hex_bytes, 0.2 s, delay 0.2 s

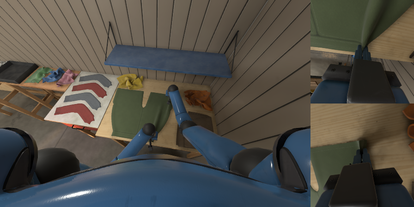R 144 800 578, 6 92 39, 99 0 -15, 8. L -27 808 191, 4 100 2, 99 -3 -16, 7. Base. Head 0 58. Camera 836, 0 85 53, 100 0 0

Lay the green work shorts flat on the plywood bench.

8617607227FE8C9818F038027A675F76A84C81BEBD800800800800800
